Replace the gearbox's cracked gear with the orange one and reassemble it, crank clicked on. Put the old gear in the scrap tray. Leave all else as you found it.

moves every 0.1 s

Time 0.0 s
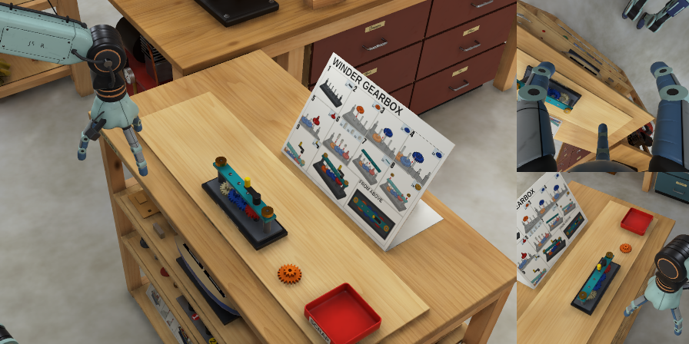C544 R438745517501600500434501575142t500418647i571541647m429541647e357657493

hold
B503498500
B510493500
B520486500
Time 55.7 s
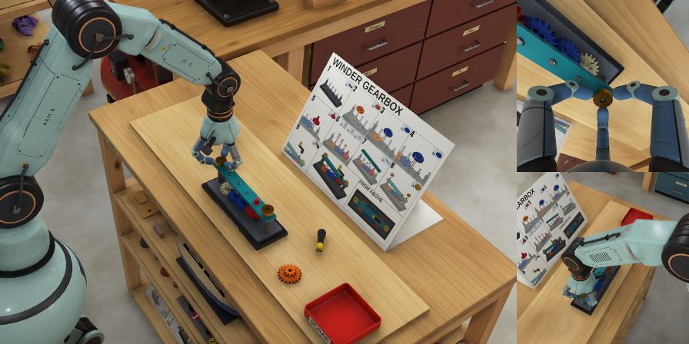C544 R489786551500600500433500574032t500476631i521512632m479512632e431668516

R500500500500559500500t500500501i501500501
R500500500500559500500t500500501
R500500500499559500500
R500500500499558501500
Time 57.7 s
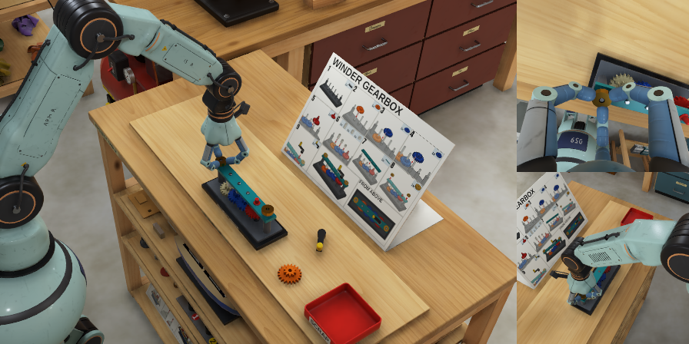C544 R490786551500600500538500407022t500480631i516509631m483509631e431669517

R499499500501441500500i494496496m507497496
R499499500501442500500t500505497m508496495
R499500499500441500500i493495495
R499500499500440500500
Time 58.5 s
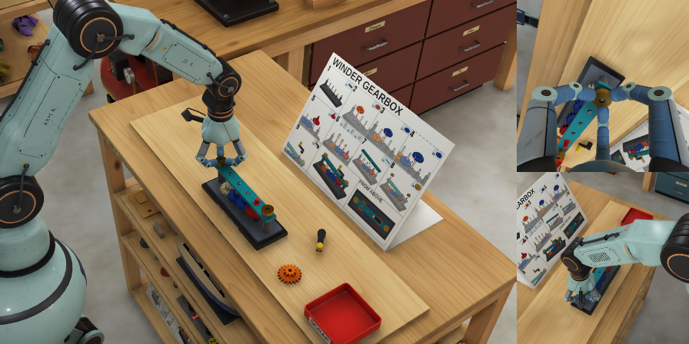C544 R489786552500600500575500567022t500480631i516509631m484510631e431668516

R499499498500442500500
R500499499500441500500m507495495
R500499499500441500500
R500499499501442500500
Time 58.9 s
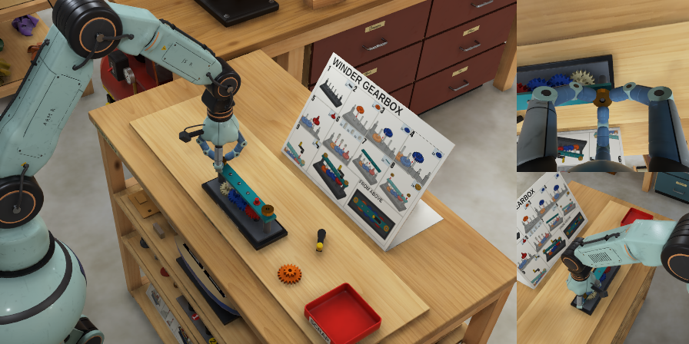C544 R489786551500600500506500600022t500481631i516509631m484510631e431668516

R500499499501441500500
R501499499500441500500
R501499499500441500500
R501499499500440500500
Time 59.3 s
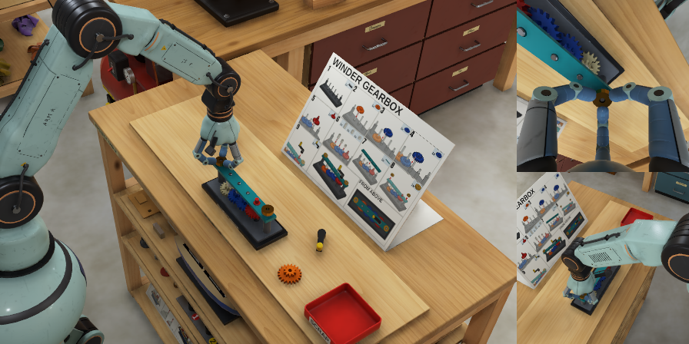C544 R489786551500600500419500559022t500481631i516509631m483510631e431668516

R501499500501441500500i493495496
R501499500501441500500
R501499500501448500500
R501499500500471500500m508496495
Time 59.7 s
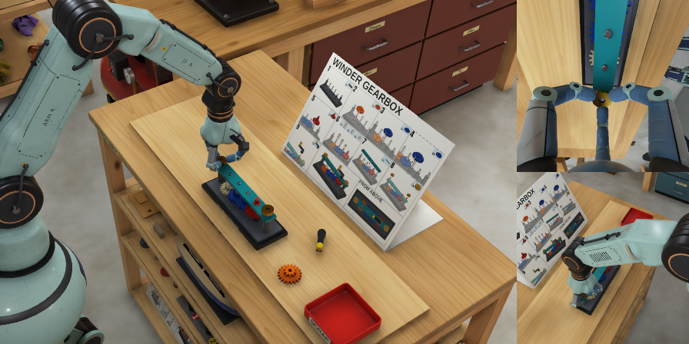C544 R489786551500600500401500485022t500481631i516509631m483509631e431668516

R501499500500491500500
hold
hold
R501499500500498500500t500503498i496497497m506497496
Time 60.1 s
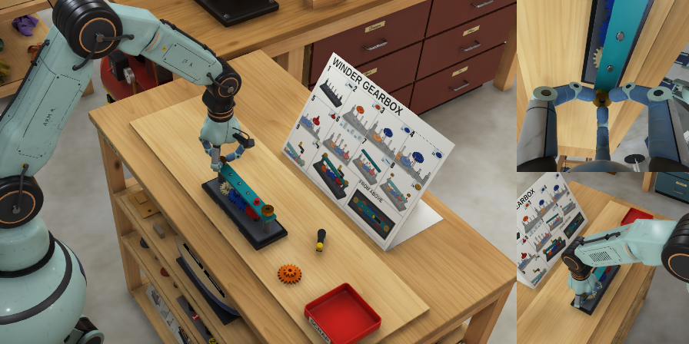C544 R489786551500600500405500469022t500481631i516509631m483509631e431668516

R501499500500499500500t500501499i499499499m501499499
R501499500500521500500t500498500i501501500m499501500
R500500500500546500500t500496500i503502500m497502500
R500500501500557500500t500495501i503502500m497501500
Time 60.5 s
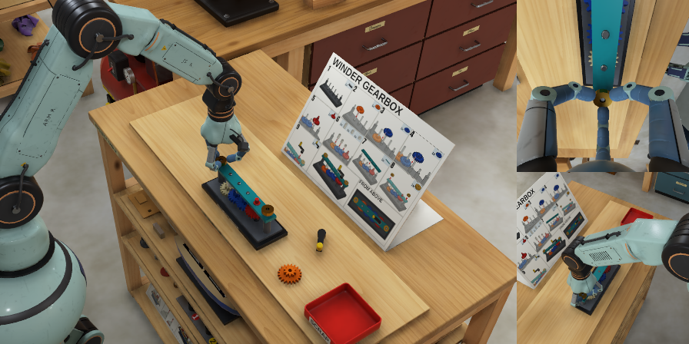C544 R489785551500600500400500500026t500479631i517510631m482511632e431668516

R500501501499559500500t500497500
R499501500499559500500t500499500i502501500
R499500499499558500500t500499501i502501501
R499500500500558500500i502501501m499501500
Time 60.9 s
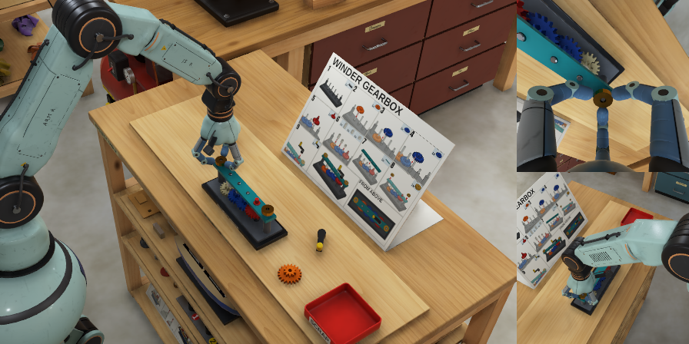C544 R489786551500600500438500578031t500476631i520511631m479511632e431668516

R500500500500559500500m499501501
R500500500499559500500
R500500500499559500500
R500500500500559500500
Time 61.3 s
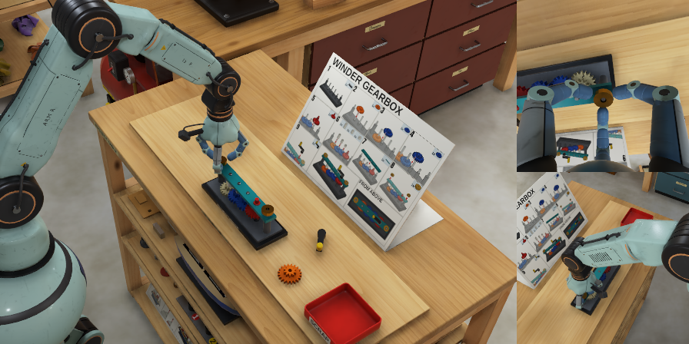C544 R489786551500600500522500597033t500475632i521512632m479512633e431668516

R500500500500560500500
R500500500500559500500
R500501500500559500500
R500500500500559500500
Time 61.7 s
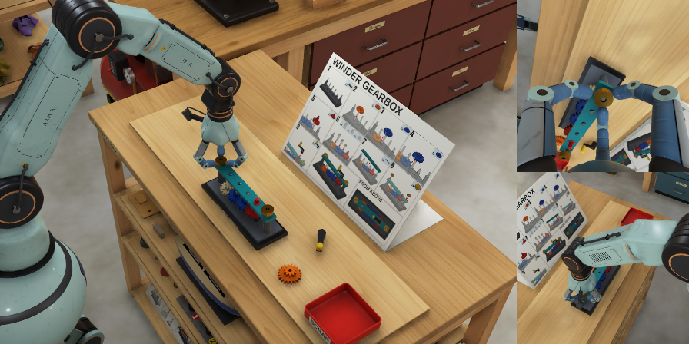C544 R489786551500600500585500553033t500475632i521512632m478512633e431668516

R501500500499559500500
R501500500499559500500
R500500501500559500500
R500500500500559500500
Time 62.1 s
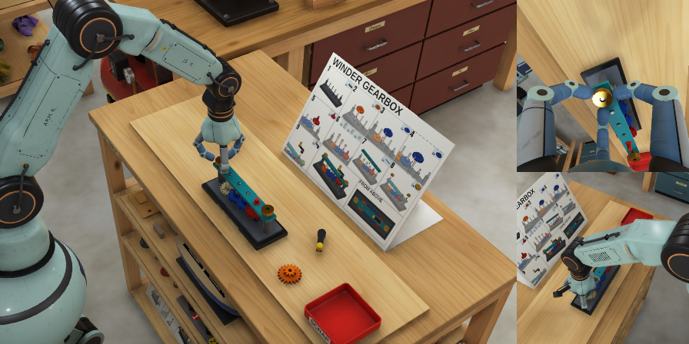C544 R489786551500600500590500456033t500475632i521512632m478512633e431668516

R501500500500559500500t500506501i496498501m505497500
R501500500500559500500
R500500500499556500500t500505500i496498500
R500500500499536500500t500500498i499499498m501499498
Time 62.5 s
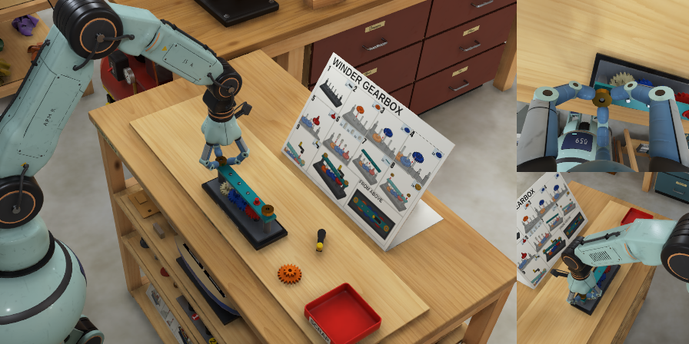C544 R490786551500600500523500403025t500480634i518510633m482510633e431669516

Rt500502497i496498496m504497496
R500500500500481499500t500505495i492496494m508495493
R500499500501454500500t500504498i495497497m506496496
R500499500501443500500
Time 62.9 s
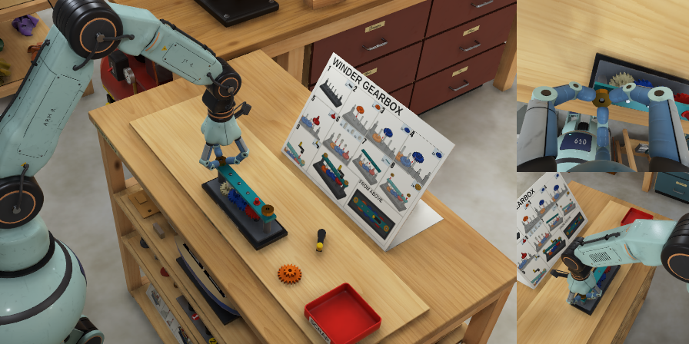C544 R490786551500600500543500410022t500480631i515510630m483509631e431669516

R499499500500441500500t500504498i496496497m507496496
R499499500500441500500i495496497m508496496
R499500500500441500500t500505497i494495496
R499500499501441500500
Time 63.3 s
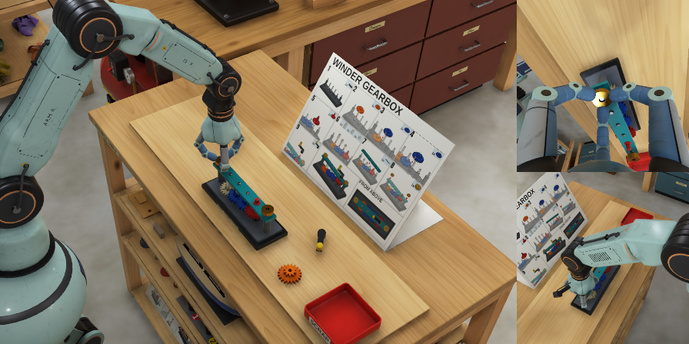C544 R490786551501600500598499478022t500480631i516509631m484510631e431668516

R499500499501441501500m507495495
R499500499500441501500
R499500499500442500500i493496495
R499500499500442500500
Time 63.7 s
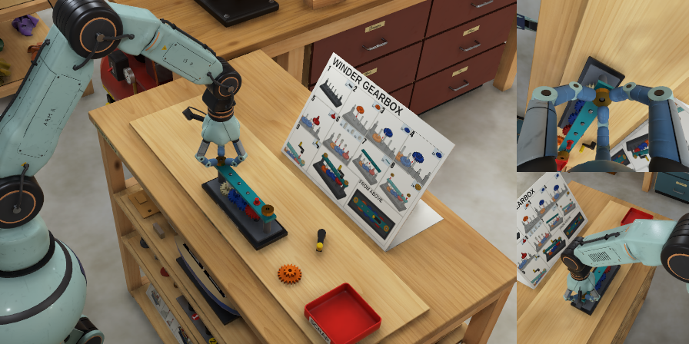C544 R489786552500600500578500563022t500480631i516509631m484510631e431668516

R499500498500441500500i493495495
R499499498501440500500
R499499498501441500500
R500499498500442500500
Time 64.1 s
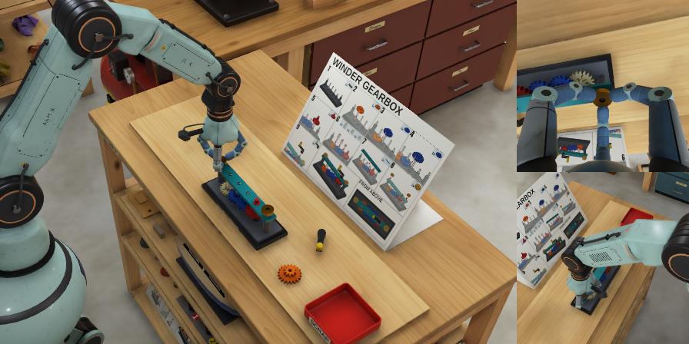C544 R489786552500600501500499600022t500481631i516510631m484510631e431668516

R500499498500441500500
R501499499500440500500
R501499499500441500500
R501499499500441500500t500504498
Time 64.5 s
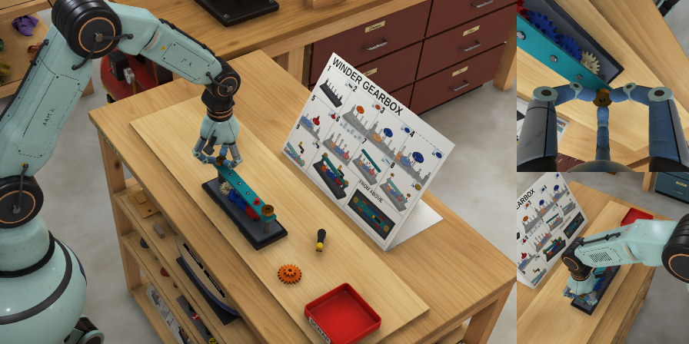C544 R489785551500600500422500562022t500481631i516510631m484510631e431668516

R501499499500441500500
R502499499501441500500
R502499500501445500500i494494495
R502500500500465500500
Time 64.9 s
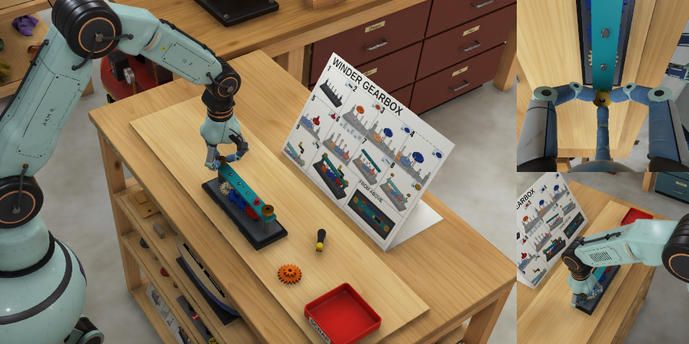C544 R489785551500600500402500480022t500481631i516510631m484509631e431668516

R501500500500488500500
hold
hold
R502499500500498500500t500503498i495495496m506496496
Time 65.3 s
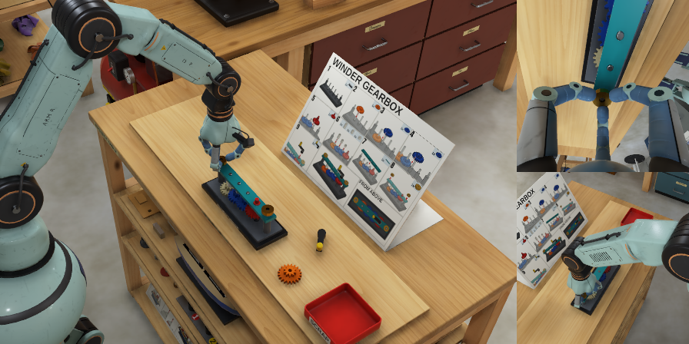C544 R489785551500600500405500469022t500481631i516510631m484509631e431668516

R502499500500499500500t500501500i498498499m502499499
R501500500500521500500t500499500i501501500m499500500
R501500500500546500500t500496500i503502500m497502500
R501500500499557500500t500496500i503502500m497501500
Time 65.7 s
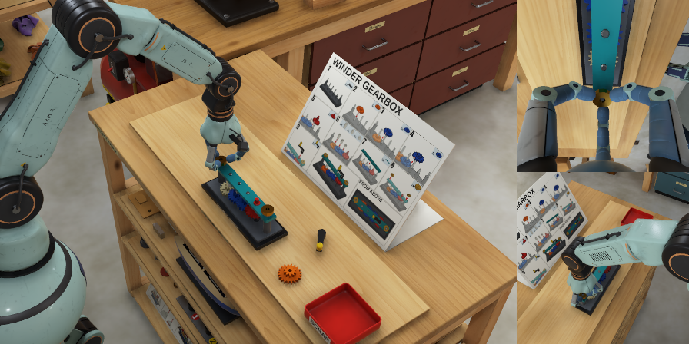C544 R489785551500600500401500489024t500480632i516510631m483511632e431668516

R500500500499559500500
R499500500500559500500m499500500
R499500500500558500500t500499500i502501501m498501500
R500500500499558500500t500499501
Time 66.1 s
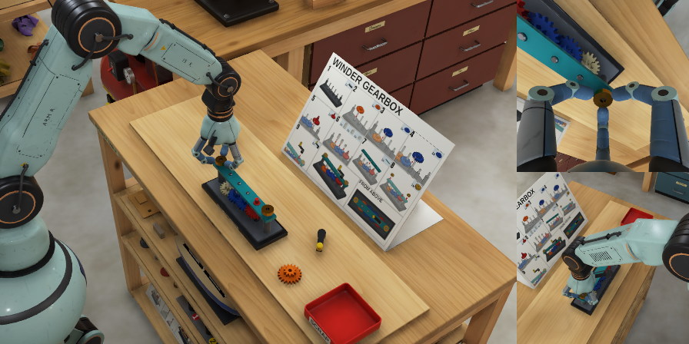C544 R489785551500600500437500578030t500476632i519512631m480512632e431668516

R500500500499559500500i502501502m499501501
R500500500500559500500
R500501500500558500500i501500501
R500501500499559500500i501500500
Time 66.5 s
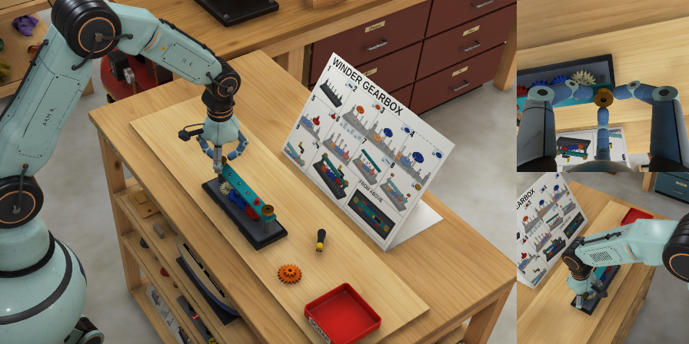C544 R489785551500600500511500599033t500475632i521513633m479513633e431668516

R500500501499559500500
R500500501500559500500
R500500500500558500500
R500500499500559500500
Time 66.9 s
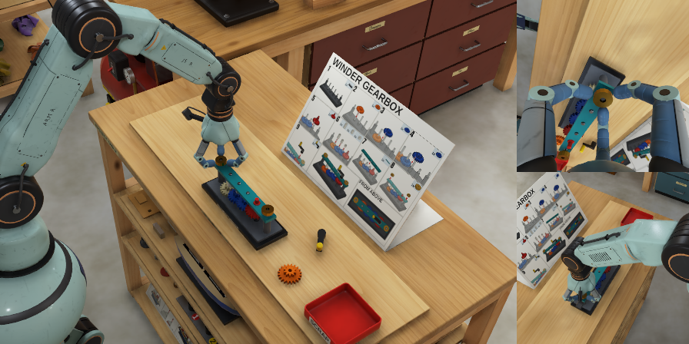C544 R489785551500600500590500544034t500475633i522512633m479513633e431668516

R501500500500559500500
R501500500500558500500
R500500500499558500500
R500500500499559500500
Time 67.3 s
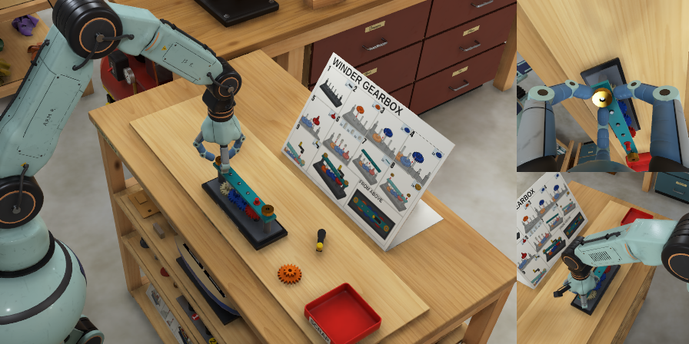C544 R489785551500600500591500458034t500475633i522512633m479513633e431668516

R500500501500559500500
R501500500500559499500
R501500500499558500500t500505500i496498500m504497500
R500499500499558500500
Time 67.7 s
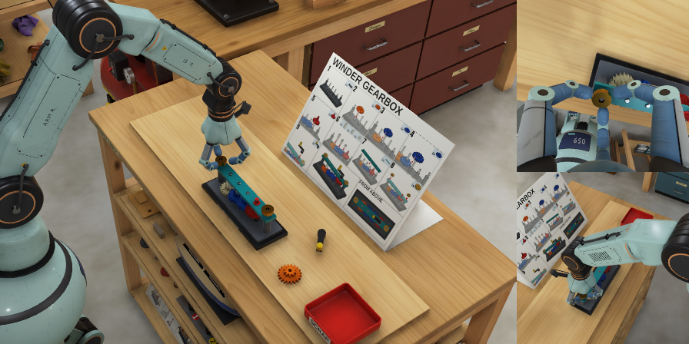C544 R490785551500600500524500403032t500477633i521512633m479512633e431669516

R500499500500555500500t500504500i496497500m504497500
R500500500500537500500t500500499i498499499m502499498
R500500500500517500500t500503498i495497497m506496496
R500500500500505500500t500506496i492495494m509494493
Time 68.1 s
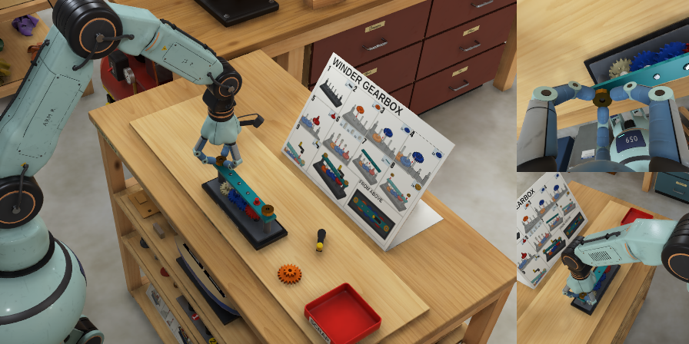C544 R490785551500600500469500405025t500479632i517510632m482511632e431668516

Rt500504498i495497497m506496497
Rm505497497
hold
R501500500500496500500
R500500500500475500500
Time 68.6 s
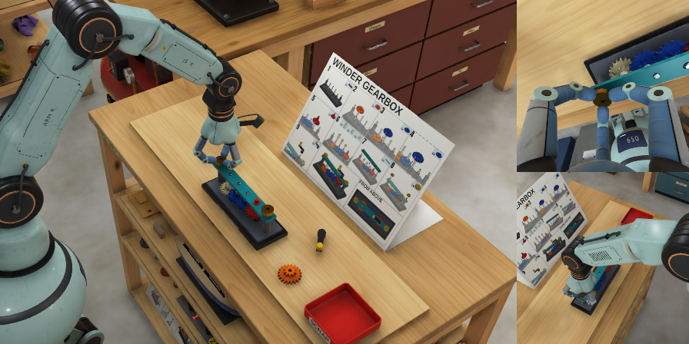C544 R490785551500600500468500405022t500481632i516509631m483510632e431668516

R500500500500453500500
R500500500500444500500t500503498m506496497
R500500500501441500500t500504497i495497496m507496496
R500500500501441500500t500505497i494496496m508495495
